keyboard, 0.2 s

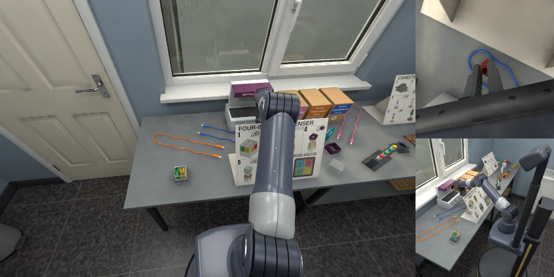R 317 677 625, 26 94 -23, -67 1 -75, 12. Base. Head -6 49. Camera 774, 0 75 66, 100 0 0

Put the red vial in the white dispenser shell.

> a2 r37 s2 q1 x12
